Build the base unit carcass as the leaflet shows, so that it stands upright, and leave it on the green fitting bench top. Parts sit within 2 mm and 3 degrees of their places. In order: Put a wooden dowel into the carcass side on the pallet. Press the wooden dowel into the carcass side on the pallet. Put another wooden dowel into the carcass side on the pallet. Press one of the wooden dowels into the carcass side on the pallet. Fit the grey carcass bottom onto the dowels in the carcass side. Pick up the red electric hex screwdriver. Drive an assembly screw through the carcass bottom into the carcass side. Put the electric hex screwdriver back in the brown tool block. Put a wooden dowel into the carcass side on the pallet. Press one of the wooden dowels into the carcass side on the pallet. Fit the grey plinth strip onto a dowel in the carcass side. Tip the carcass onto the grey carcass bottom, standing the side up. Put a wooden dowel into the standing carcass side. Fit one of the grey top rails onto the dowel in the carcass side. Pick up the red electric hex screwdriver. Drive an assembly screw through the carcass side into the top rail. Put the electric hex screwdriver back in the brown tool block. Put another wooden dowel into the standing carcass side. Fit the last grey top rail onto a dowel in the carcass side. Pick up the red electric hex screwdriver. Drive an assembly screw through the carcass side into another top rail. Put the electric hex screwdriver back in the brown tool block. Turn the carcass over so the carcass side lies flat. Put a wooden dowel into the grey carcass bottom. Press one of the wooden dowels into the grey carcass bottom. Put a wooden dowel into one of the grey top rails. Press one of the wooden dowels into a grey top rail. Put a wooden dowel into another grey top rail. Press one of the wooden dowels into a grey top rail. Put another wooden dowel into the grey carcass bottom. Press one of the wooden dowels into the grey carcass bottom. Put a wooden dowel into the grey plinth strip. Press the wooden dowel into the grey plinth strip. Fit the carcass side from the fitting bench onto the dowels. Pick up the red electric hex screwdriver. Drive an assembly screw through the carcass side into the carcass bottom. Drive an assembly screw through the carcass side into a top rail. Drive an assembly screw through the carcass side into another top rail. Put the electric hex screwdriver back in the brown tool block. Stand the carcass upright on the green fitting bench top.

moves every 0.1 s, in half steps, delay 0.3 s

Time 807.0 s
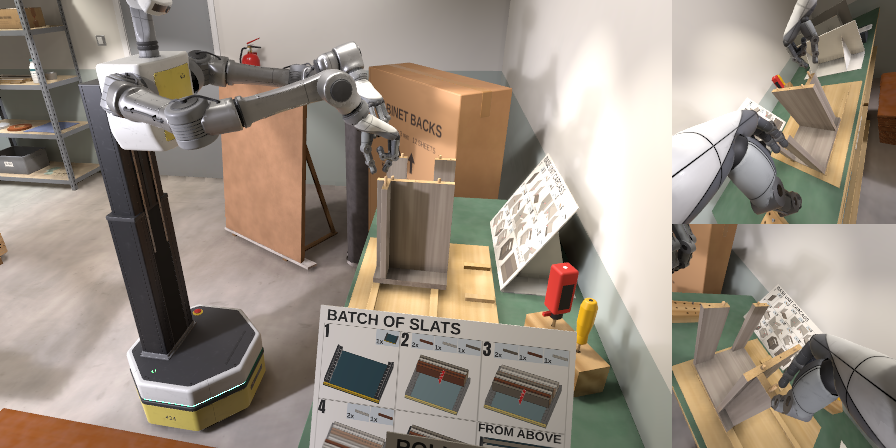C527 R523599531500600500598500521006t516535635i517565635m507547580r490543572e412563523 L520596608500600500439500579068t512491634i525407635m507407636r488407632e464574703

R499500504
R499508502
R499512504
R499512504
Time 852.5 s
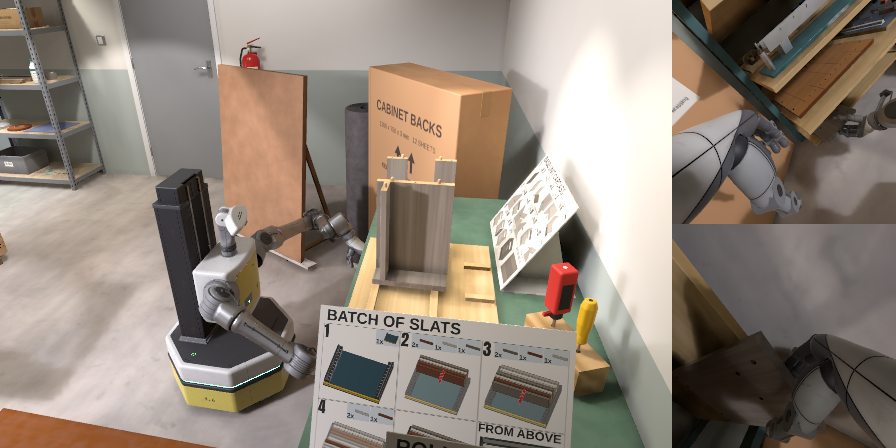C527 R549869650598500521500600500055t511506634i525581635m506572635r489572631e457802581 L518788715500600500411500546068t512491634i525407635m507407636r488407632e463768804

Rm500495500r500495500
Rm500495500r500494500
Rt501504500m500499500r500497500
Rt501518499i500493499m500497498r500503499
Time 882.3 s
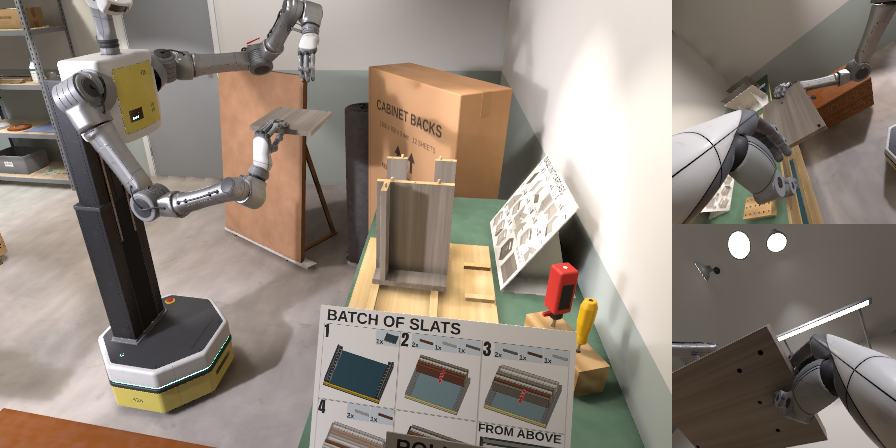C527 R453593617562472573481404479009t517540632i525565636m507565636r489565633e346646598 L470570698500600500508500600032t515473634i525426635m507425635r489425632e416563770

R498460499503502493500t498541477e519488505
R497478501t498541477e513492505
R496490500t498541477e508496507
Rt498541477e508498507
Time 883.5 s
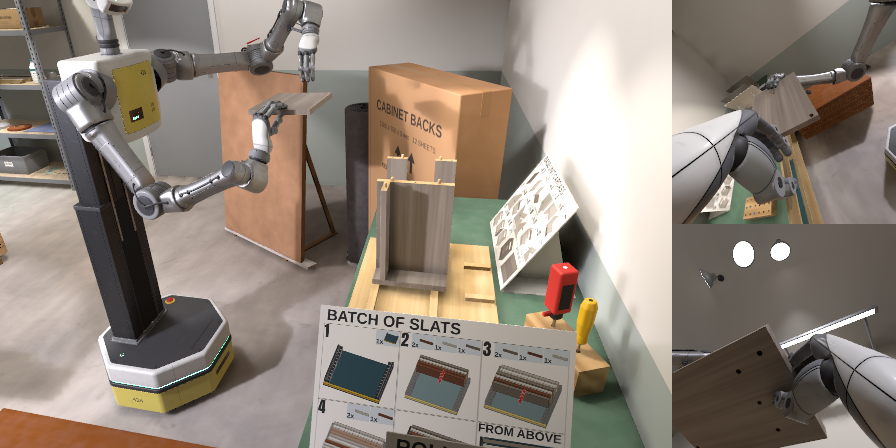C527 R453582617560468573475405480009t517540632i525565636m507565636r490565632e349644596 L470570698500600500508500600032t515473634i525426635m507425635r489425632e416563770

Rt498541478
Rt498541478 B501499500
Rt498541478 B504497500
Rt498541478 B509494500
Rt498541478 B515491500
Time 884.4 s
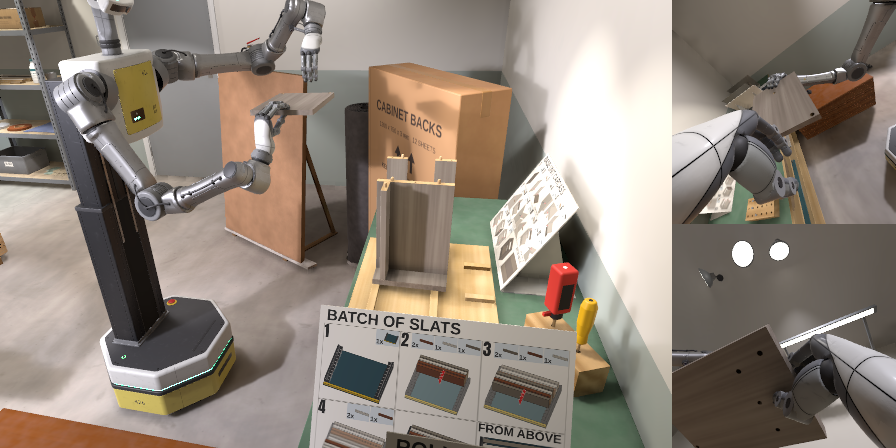C527 R458581612560468573475405480009t517540632i525565636m507565636r490565632e355644591 L475570693500600500508500600032t515473634i525426635m507425635r489425632e422563764

Rt499541478 B538476501
Rt499541478 B541474501
Rt499541478 B544472501
Rt499541478 B546470501
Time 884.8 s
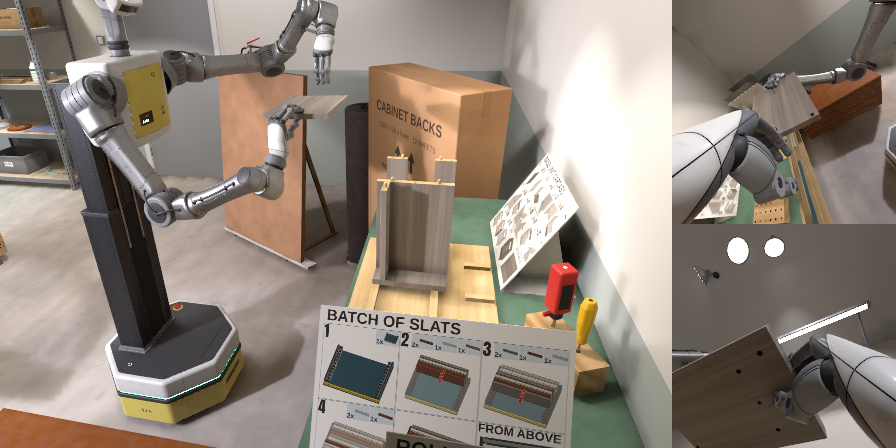C527 R470582599560468573475405480009t517540632i525565636m507565636r490565632e367644579 L487570680500600500508500600032t515473634i525426635m507425635r489425632e434563752

Rt499541478m498480488r499485493 B549469501
R497496497t499541478 B550468501
Rt499541478i495469483 B551467501
Rt499541478m503480488 B552467501
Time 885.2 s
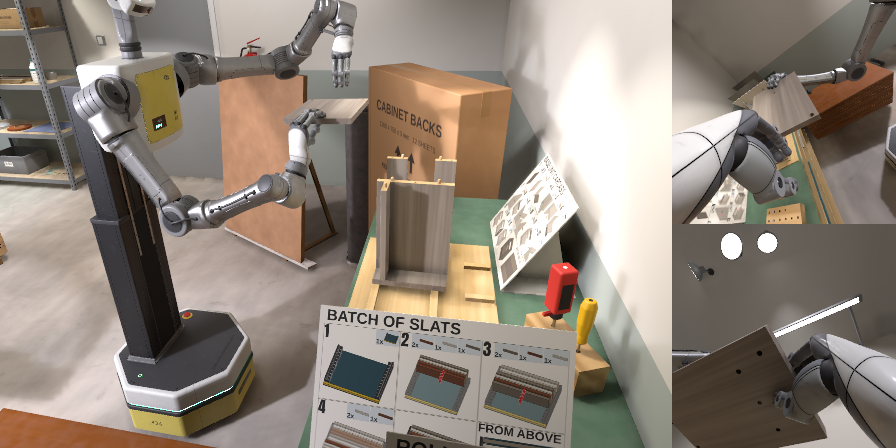C527 R488582583560468574475405479009t517540632i525565636m506565636r489565632e384644562 L504570664500600500507500600032t515473634i525426635m507425635r489425632e450563735

Rt499541478 B551468501
Rt499541478 B551468501
Rt499541478m501481489 B549469501
Rt499541478 B547470501
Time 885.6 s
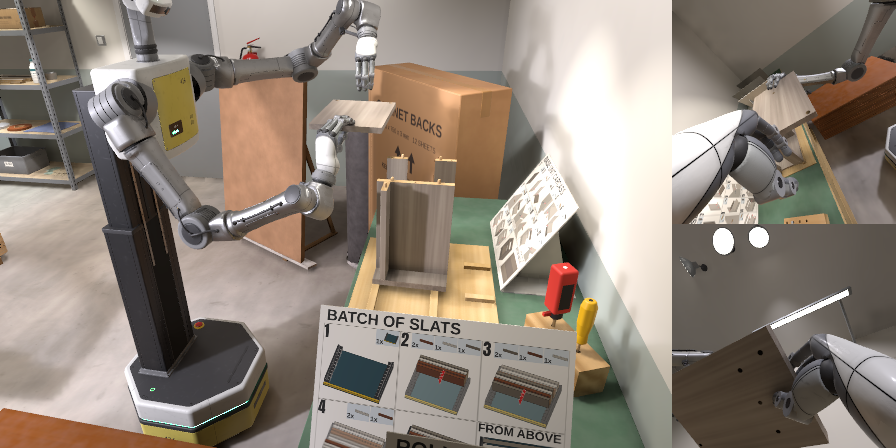C527 R507582564560468574475405479009t517539632i525565636m505564636r488564632e404644543 L524570645500600500507500600032t515473634i525426635m507425635r489425632e469563716

Rt499541478m498482490 B545471500
Rt500543477i495471484m494484491 B542473500
Rt500543477 B538475501
Rt500542477m497482490 B535478501
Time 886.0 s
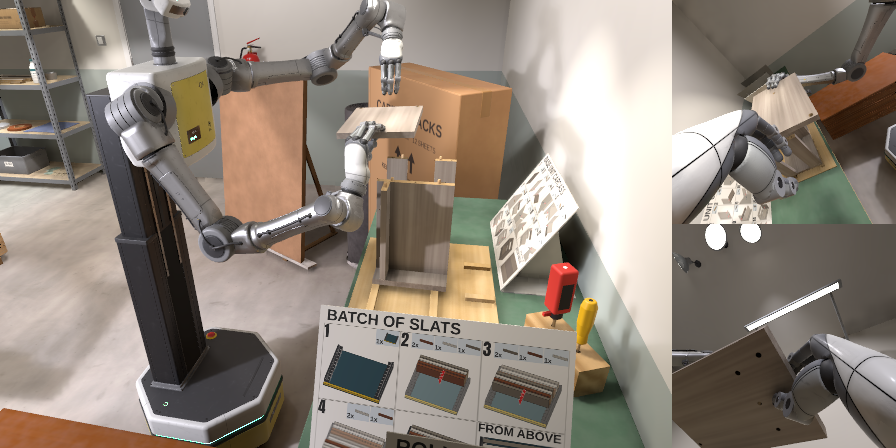C527 R525582547559468574475405479009t517538632i525563635m511564635r489564632e421644525 L541570628500600500507500600032t515473634i525426635m507425635r489425632e486563699

Rt500542477 B531481501
Rt500543477 B526483500
Rt500543477r501486493 B521486500
Rt500543477m496483490 B516490501
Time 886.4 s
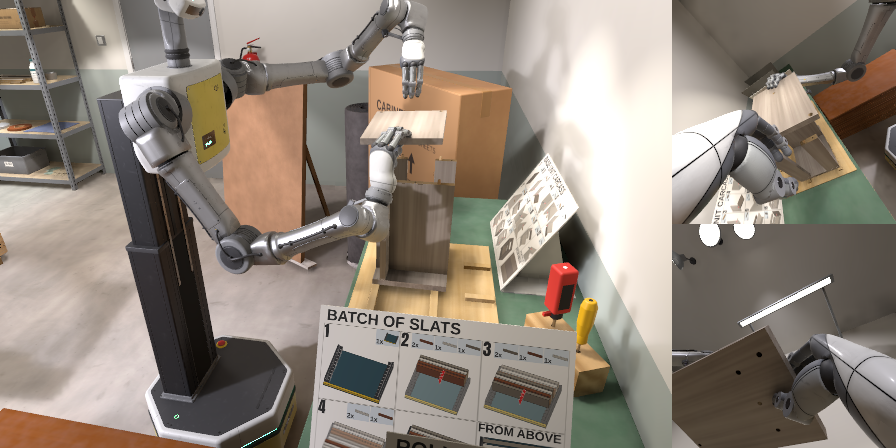C527 R538582534559468574475405479009t517538632i525563635m509564635r488564632e435644512 L554570615500600500507500600032t515473634i525426635m507425635r489425632e499563687

Rt500543477 B510494500
Rt500542477m497482490 B505497500
Rt500542478
Rt500542478
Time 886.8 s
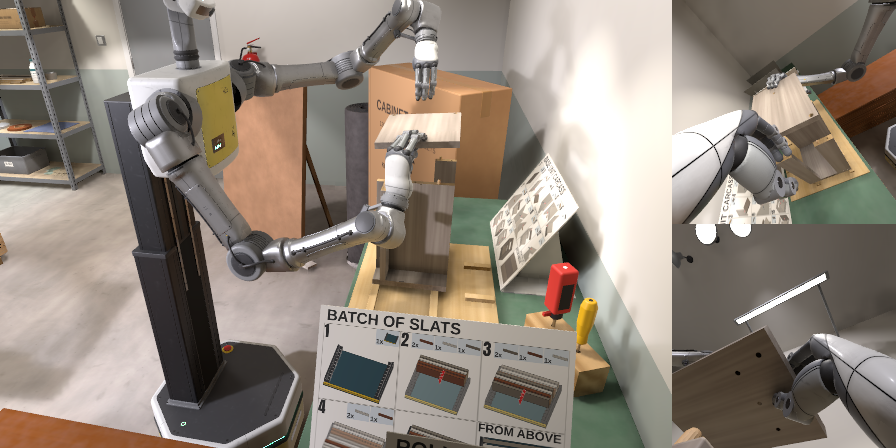C527 R545582527559468574475405479009t517538632i526564635m507564635r490564632e441644506 L561570609500600500507500600032t515473634i525426635m507425635r489425632e505563681

Rt500543477
Rt501543477r499486493
Rt501543477
Rt501543477
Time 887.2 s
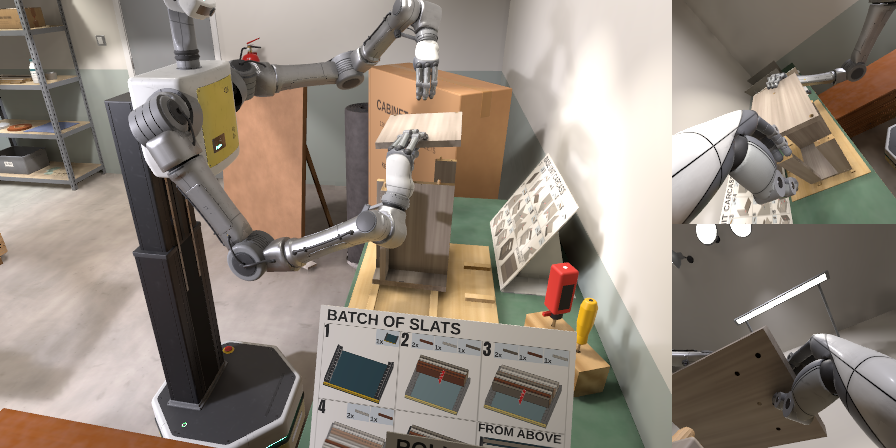C527 R544581528559468574475405479009t517538632i526563635m510564635r490565632e441644506 L560570609500600500507500600032t515473634i525426635m507425635r489425632e506563680

Rt501543477
Rt501543477
Rt501543477
Rt501543478
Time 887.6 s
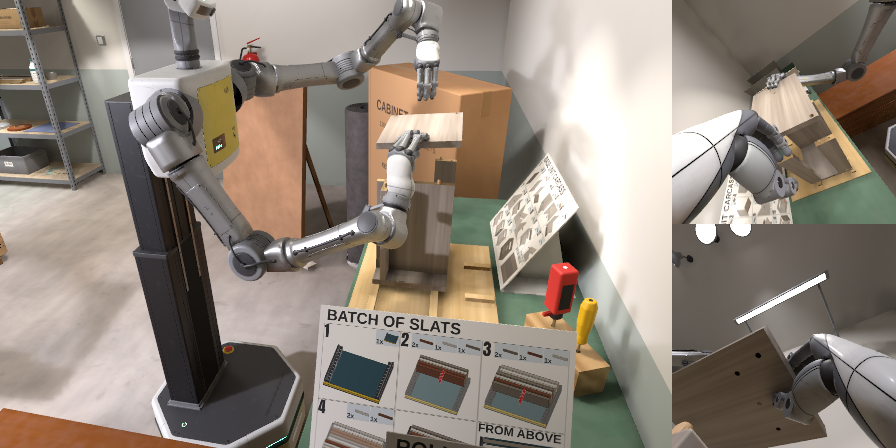C527 R545582528559468574475405479009t517538632i526563635m510564635r489565632e441644506 L561570609500600500507500600032t515473634i525426635m507425635r489425632e506563680

R496508499504500500500t501543478 L491508484
R494524498504500501500t501543478 L485520462
R491536496503500503500t502543477 L479532443
R491538495505500504500t502543477i495472485 L475538432
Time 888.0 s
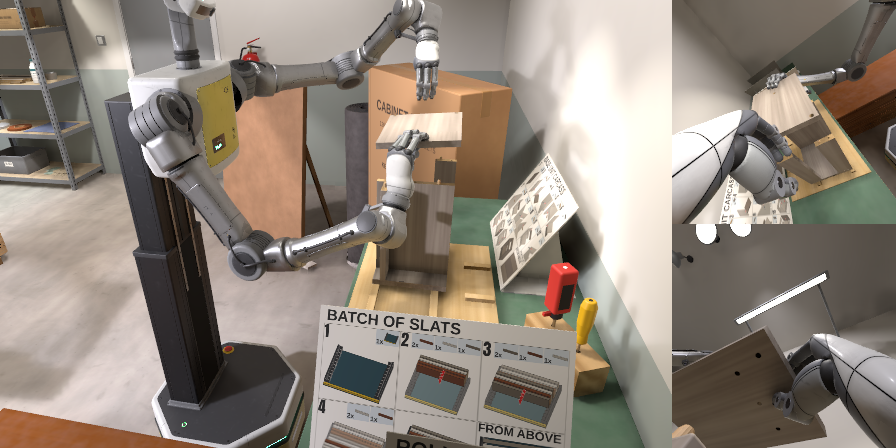C527 R545583528559468574475405479009t517538633i526563635m510564635r489565632e441644506 L560571608500600500507500600032t515473634i525426635m507425635r489425632e506564680

R493536495t502543477 L474540428
R493538497504500501500t502543477 L474540428
R492538499503500503500t502543477e490506498 L474540430
R492538499503500503500t502543477e491504496 L475540432500502500500
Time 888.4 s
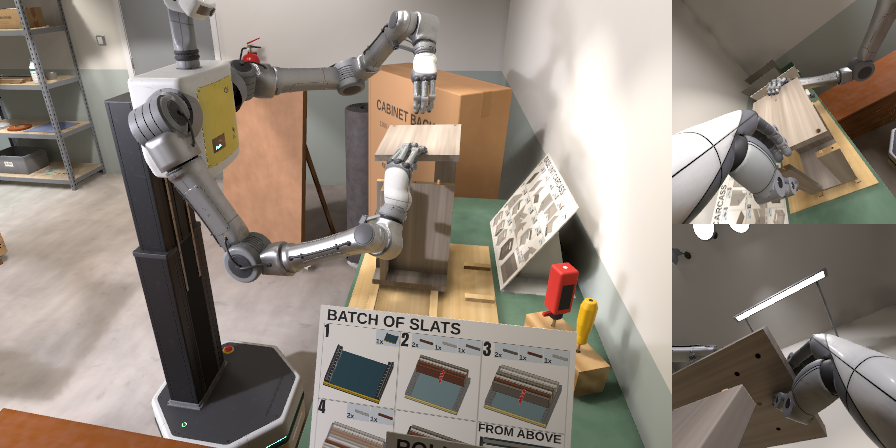C527 R544592527560470574478405479010t517538633i525563635m510563635r489564632e438647508 L556580594500600500507500600032t515473634i525426635m507425635r489425632e508570675

R493534497503500503500t502543477e494502504 L477532442
R493528497t502543477m495482490e497502507 L482524457
R494516500504500500500t502543477e502500507 L488514476
R497504503504500500500t502543477i496471484e506498507
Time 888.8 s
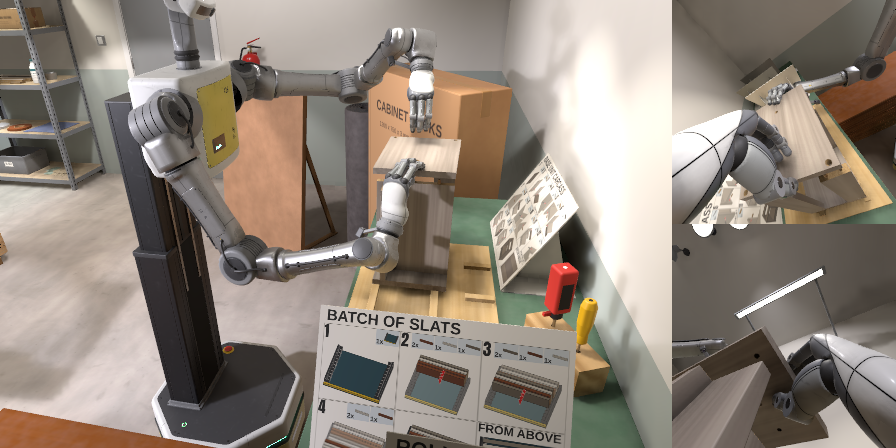C527 R543601527562472574482404479010t517538633i524563635m510563635r489564631e434648507 L552588579500600501507499600032t515473634i525426635m507425635r489425632e510575667

R497496503t502543477e509496505 L496498500
Rt502544477i496470484e509496505
Rt502544477
Rt502544477
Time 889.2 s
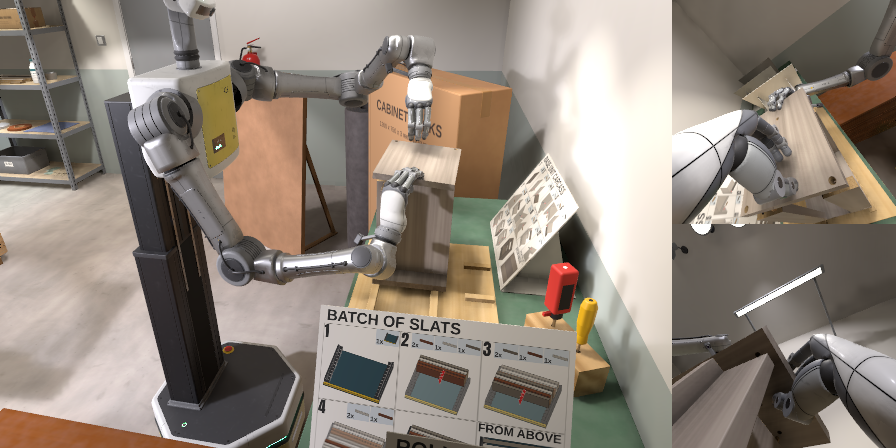C527 R543604527562472573482404478009t517538633i524563635m502563635r488563631e433649508 L551590576500600500507500600032t515473634i525426635m507425635r489425632e510576666

Rt502544477
R498498499501498496500t501544477 L496502499
R498502499498496493500t501544477 L496508500
R500504500499494491500t501544477 L497510501
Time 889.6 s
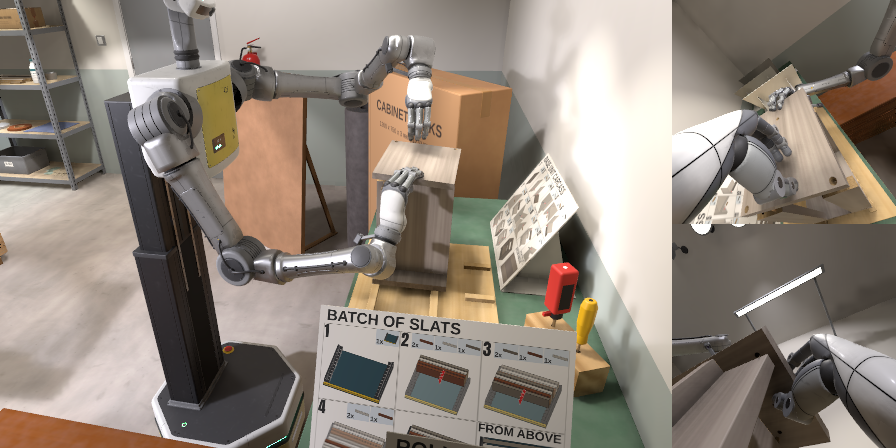C527 R542604526562472573483404478009t517537633i525563635m502563635r488563631e433649508 L551590576500600500507500600032t515473634i525426635m507425635r489425632e510576666

R500502500499494491500t501544477 L497508501
R498500499t501544477m504482490
R496496500501500496500t501544477 L496500500
R496494500503500497500t501544477m501482490
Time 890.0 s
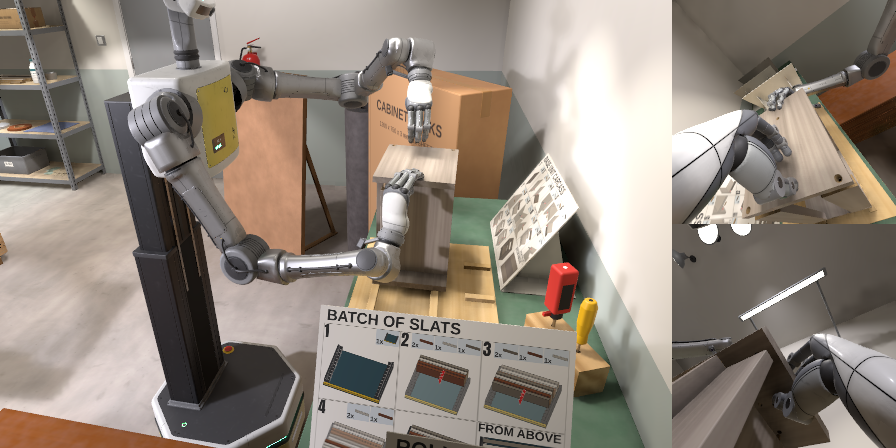C527 R543605526558471577479404481009t517537633i525563635m502563635r488563631e437647506 L551593576500600500507500600032t515473634i525426635m507425635r489425632e510578666

Rt501544476m495485492r500488494
Rt501545476
R498496499506500500500t501544476m497483491
R498496499509500505500t501544476
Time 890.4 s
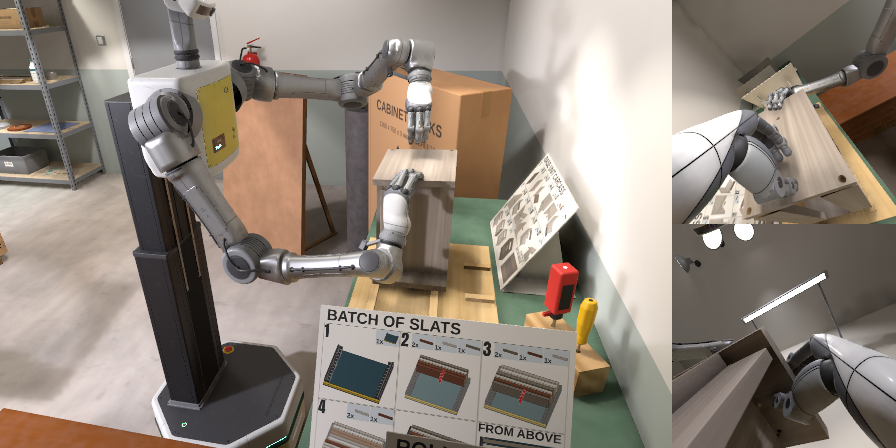C527 R543605526557471577478404481010t516537633i525563635m508563635r489564631e438646506 L551593576500600500507500600032t515473634i525426635m507425635r489425632e509578666

R496494500509500505500t501544476
Rt501544476m501482490 L496496499
Rt501544476
R498496499t501544476
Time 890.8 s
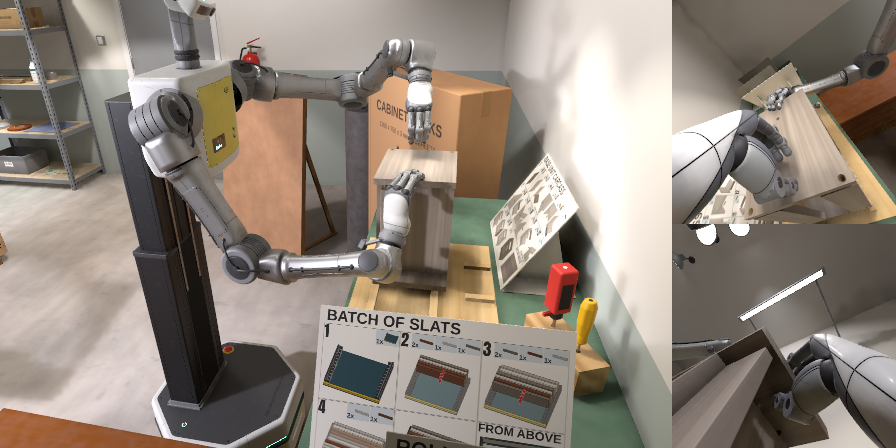C527 R543606526558472576481404479010t516537633i525563635m504563635r489564631e436647507 L551593576500600500507500600032t515473634i525426635m507425635r489425632e509578666

Rt501544476m498483490
R496496500507500498500t501544476m497484491 L497498501
R496496500510500497500t501544476
R497496501508500495500t501544476
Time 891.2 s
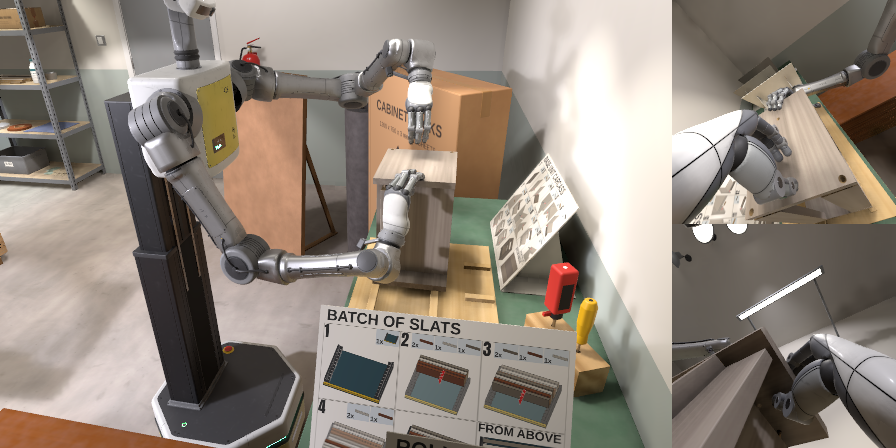C527 R543606526558472576482404478010t516537633i525563635m509563635r489564631e436647507 L551593576500600500507500600032t515473634i525426635m507425635r489425632e510578666

Rt501544476m498483490
Rt501544476
R496494499504500500500t501544477
Rt501544477m501482490
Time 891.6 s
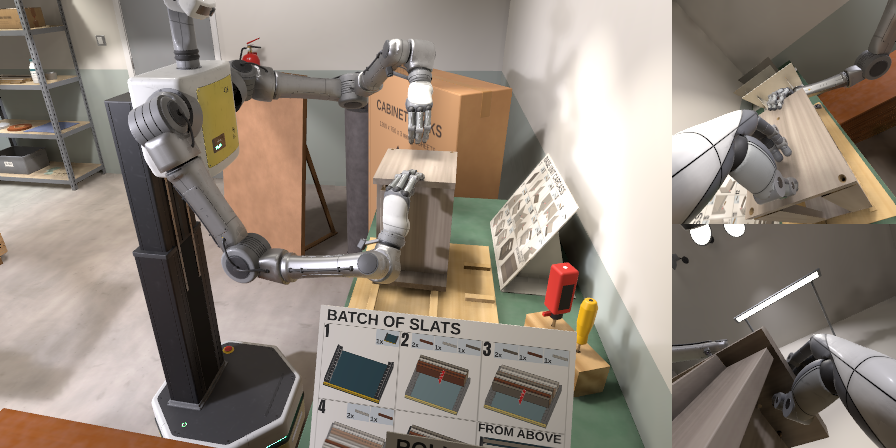C527 R543606526558469575480405476010t517537633i525563635m506563635r489565631e437647508 L551593576500600500507500600032t515473634i525426635m507425635r489425632e510578666

Rt501544477
R497496501t501544477 L496510499
R497500501t501544476m497484491 L496528499
R497502501t502544476 L497534501
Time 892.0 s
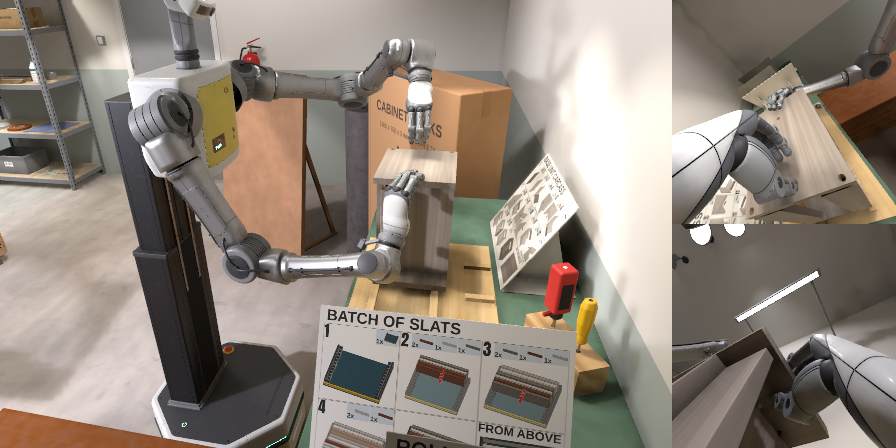C527 R543606526558469575481405476010t516537633i525563635m509563635r489565631e437647508 L551593576500600500507500600032t515473634i525426635m507425635r489425632e510578666

R497502501t502544476 L497528501
R496502500t502544477m498483491 L496520500
R496504500t502544477 L496516500
R496504500t502544477 L496514499
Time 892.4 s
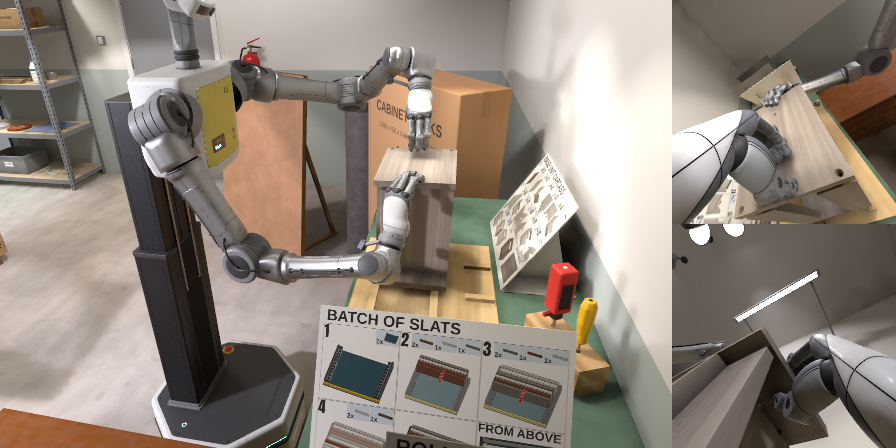C527 R543607526558469575481405475010t516537633i525562635m508563635r489565631e437647509 L551600576500600500507500600032t515473634i525426635m507425635r489425632e509582666

R497506501t502544477 L496514499
R497508501t502544477 L497516501
Rt502543476
Rt502543477m497482490
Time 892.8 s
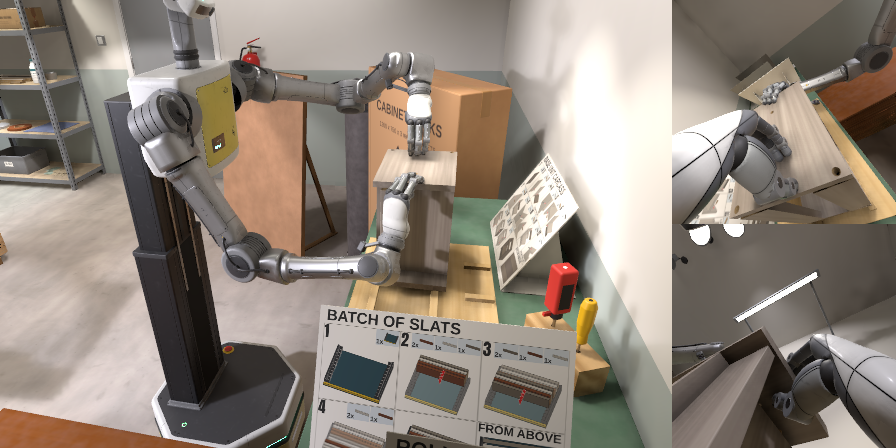C527 R543608526558468575480405475010t517538633i525563635m509564635r489565631e437647509 L551602576500600500507500600032t515474634i525426635m507425635r489425632e508583667

Rt502543477 Lt500499500
Rt502543477 Li500499501
Rt502543477
Rt502543477i495470483
R497510501t502543477 L497520501
R497520501t502543477 L497530501
R497528501t502542477i495469483 L498538499
